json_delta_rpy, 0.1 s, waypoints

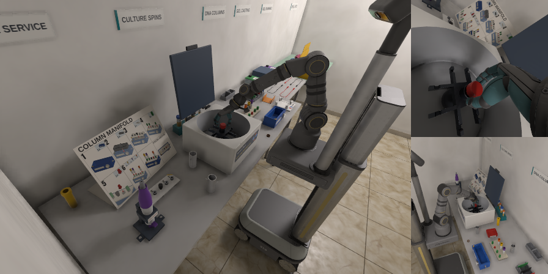R 446 197 926, -1 1 -100, 75 67 0, 44, tips 13 11 105, 17 67 106, 4 67 105. Base. Camera 23 1004 1517, 44 -67 -60, -81 -58 5

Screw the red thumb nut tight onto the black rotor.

{"arm": {"position": {"x": 1.5, "y": 0.6, "z": -0.1}, "rotation": {"roll": 0.6, "pitch": -1.0, "yaw": 28.0}, "thumb": {"thumb_x": 0.2, "thumb_y": 0.1, "thumb_z": 0.0}, "index": {"index_x": 0.9, "index_y": -0.3, "index_z": 0.0}, "middle": {"middle_x": -0.5, "middle_y": 0.1, "middle_z": 0.0}}, "base": {"forward": 0.0, "left": 0.1, "turn_left": 0.0}}
